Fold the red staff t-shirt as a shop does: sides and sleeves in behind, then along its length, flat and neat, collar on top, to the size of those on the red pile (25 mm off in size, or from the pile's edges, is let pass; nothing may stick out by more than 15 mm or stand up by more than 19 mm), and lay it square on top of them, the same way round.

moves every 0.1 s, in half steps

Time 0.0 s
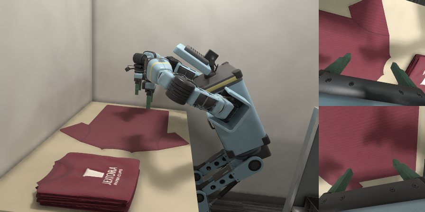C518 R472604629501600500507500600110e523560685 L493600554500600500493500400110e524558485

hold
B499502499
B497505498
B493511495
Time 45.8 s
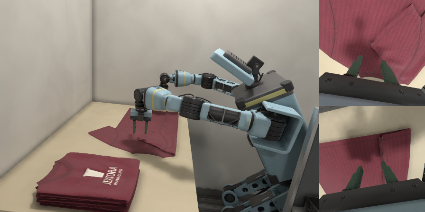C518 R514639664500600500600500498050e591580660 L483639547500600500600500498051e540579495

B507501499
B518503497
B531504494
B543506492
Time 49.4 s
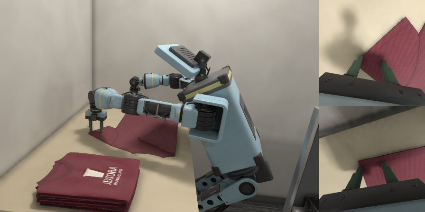C518 R460654684500600500599500490050e535588672 L418653569500600500599500490051e474588517

hold
hold
hold
L500502500
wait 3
R500502500500500500490 L500502500500500500490
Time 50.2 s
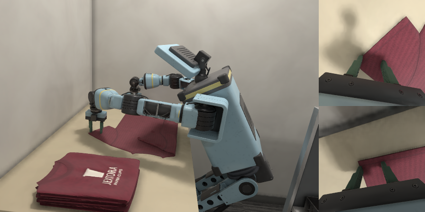C518 R460654684500600500599500490050e535588672 L418654569500600500599500490051e474588517

R500502500500500500490 L500502500500500500490
R500502500500500500490
hold
hold
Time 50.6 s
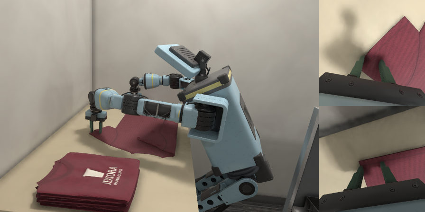C518 R460654684500600500599500490040e535588672 L418654569500600500599500490041e474588517

hold
hold
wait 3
R499502502500500500490 L498502499500500500490
hold
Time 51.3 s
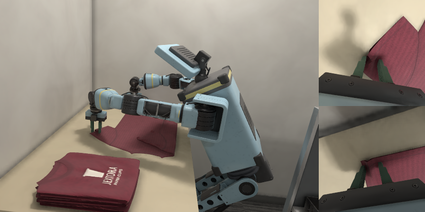C518 R460654684500600500599500490030e535588672 L418654569500600500599500490031e474588517

hold
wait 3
R498502499500500500490 L499502502500500500490
hold
R500502500500500500494
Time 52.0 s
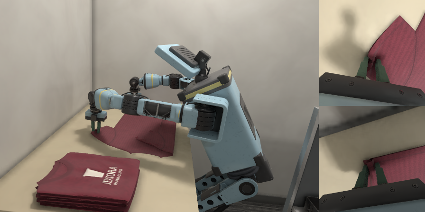C518 R460654684500600500599500490020e535588672 L418654569500600500599500490021e474588517

L500502500500500500497
hold
hold
hold
hold
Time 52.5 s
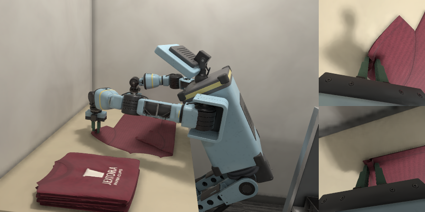C518 R460654684500600500599500490017e535588672 L418654569500600500599500490018e474588517

R499502502500500500491 L500502500500500500491
R499502502500500500491 L500502500500500500491
R498502499500500500494 L500502500500500500495
hold
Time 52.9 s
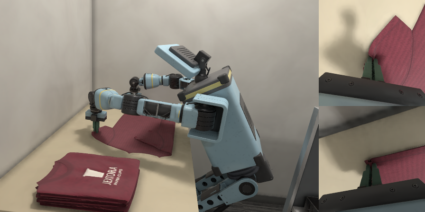C518 R460654684500600500599500490004e535588672 L418654569500600500599500490004e473588516

hold
hold
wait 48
R500492500 L502480501
R502484501 L504458501
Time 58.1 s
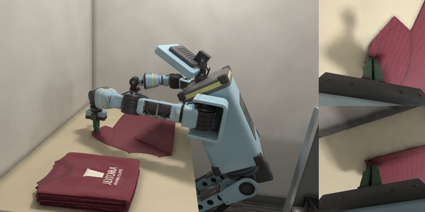C518 R460653684500600500599500490004e535588672 L418651569500600500599500490004e473587516

R503478499 L508442498
R506480499 L516440499
R507480500 L524438497
R510480500 L531438497
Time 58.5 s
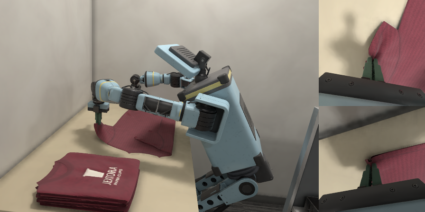C518 R461649684500600500599500490004e537585673 L421640569500600500599500490004e472579511

R513478499 L541436497
R516478499 L549438495
R517480500 L557444495
R518484498 L561450493
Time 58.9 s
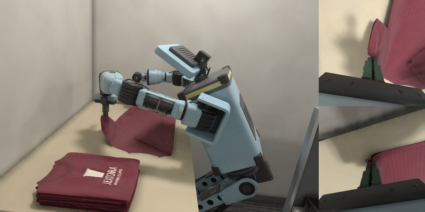C518 R464644683500600500599500490004e540583676 L433625568499600500599501490004e472570502

R521486498 L566456492e506456463
R521486498 L572460494e508460464
R524486497 L577468494
R524490497 L578472493
